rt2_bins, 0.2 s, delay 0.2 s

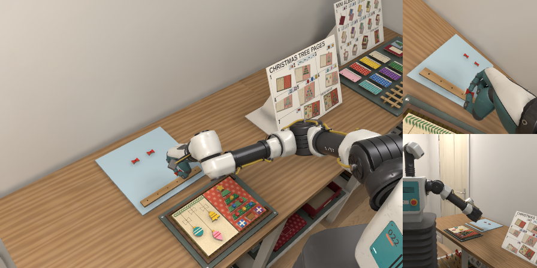R 373 -505 68, -4 7 -100, 50 -86 -8, 0, tips 18 35 106, 19 55 108, 7 45 63, -10 43 57, -22 42 51. Base. Camera 530 229 1008, -20 -68 -71, -98 19 9

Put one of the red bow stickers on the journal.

0 106 156 126 131 131 128 255 128 128 128 128 128 128 128 128 128 128 128 128 128 128 128 128 128 128
